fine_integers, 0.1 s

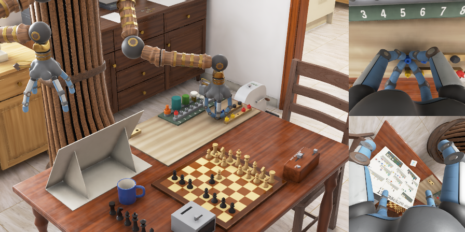R 450 -498 1089, 0 0 -100, 0 100 0, 195, tips 0 -110 179, 109 0 179, 0 109 179, -109 0 179. L 685 288 785, 0 0 -100, -70 71 0, 17, tips 0 22 176, 16 0 176, 1 -15 176, -22 -1 176. Base. Camera 2088 -1454 2042, -61 62 -49, 72 70 -1
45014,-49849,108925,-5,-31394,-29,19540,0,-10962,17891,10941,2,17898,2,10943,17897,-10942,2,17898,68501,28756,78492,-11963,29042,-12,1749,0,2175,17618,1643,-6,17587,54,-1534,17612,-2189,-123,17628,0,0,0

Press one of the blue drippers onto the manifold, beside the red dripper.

45013,-49848,108922,-3,-31403,-10,19540,0,-10955,17894,10935,2,17900,2,10935,17900,-10935,2,17900,68438,28938,78341,-11979,29036,27,170,0,1275,17218,243,-6,16787,-46,66,16712,-789,-23,16828,-10,19,3
